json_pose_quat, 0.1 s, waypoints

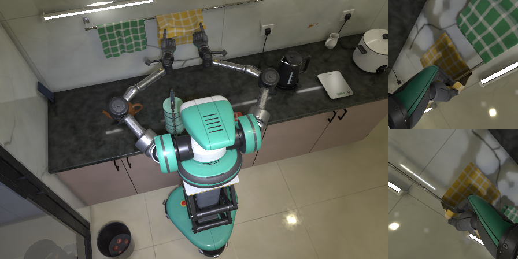R 653 -138 1380, 76 -3 65, 65 -3 -76, 0, tips 15 42 125, 21 52 126, 5 50 125, -10 43 56, -22 42 51. L 655 59 1376, 79 -19 59, -58 13 81, 0, tips 14 -40 125, 21 -50 126, 6 -48 126, -10 -43 56, -22 -42 51. Base. Camera -648 232 2518, 50 -13 -85, -25 -97 -1
{"right": {"position": [0.653, -0.138, 1.380], "rotation": [0.628, -0.290, 0.302, -0.655], "gripper": 0.000, "thumb": [0.015, 0.042, 0.125], "index": [0.021, 0.052, 0.126], "middle": [0.005, 0.050, 0.125], "ring": [-0.010, 0.043, 0.056], "little": [-0.022, 0.042, 0.051]}, "left": {"position": [0.655, 0.059, 1.376], "rotation": [0.698, 0.357, 0.279, 0.555], "gripper": 0.000, "thumb": [0.014, -0.040, 0.125], "index": [0.021, -0.050, 0.126], "middle": [0.006, -0.048, 0.126], "ring": [-0.010, -0.043, 0.056], "little": [-0.022, -0.042, 0.051]}, "base": [0.000, 0.000, 0.000]}

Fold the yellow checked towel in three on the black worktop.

{"right": {"position": [0.637, -0.139, 1.415], "rotation": [0.627, -0.285, 0.303, -0.658], "thumb": [0.018, 0.072, 0.110], "index": [0.019, 0.036, 0.119], "middle": [0.005, 0.037, 0.117]}, "left": {"position": [0.637, 0.059, 1.412], "rotation": [0.707, 0.360, 0.274, 0.544], "thumb": [0.018, -0.071, 0.110], "index": [0.019, -0.034, 0.119], "middle": [0.005, -0.034, 0.117], "little": [-0.021, -0.041, 0.052]}}
